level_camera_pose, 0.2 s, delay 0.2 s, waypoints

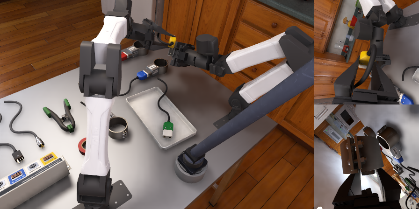R 121 607 876, -72 25 65, -16 85 -50, 40. L 84 486 764, 93 29 23, -20 92 -35, 35. Camera 1533, 5 73 68, 100 -7 0
R530652469428525565484585450040 L521622441593529523480592465035

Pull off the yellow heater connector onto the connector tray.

R534653467429531562477574437030 L518631437584547528463587466026
